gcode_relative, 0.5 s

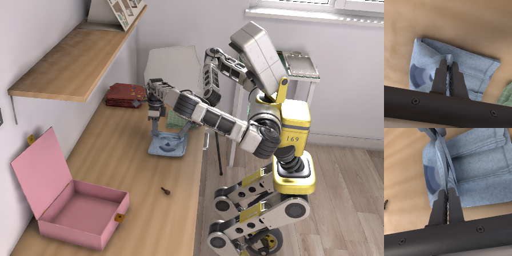R 380 -32 74, 54 34 -77, 6 -93 -36, 5. L 495 -25 73, -2 10 -99, 7 -99 -11, 6. Base. Camera 175 1403 1002, 9 -85 -53, -99 -15 6

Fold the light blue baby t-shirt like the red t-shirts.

T1 G91 G1 X0.7 Y-12.2 Z-4.3 A1.8 B0.3 C0.0 S5.9
T2 G91 G1 X0.8 Y-11.7 Z-3.7 A0.0 B0.0 C0.0 S6.4
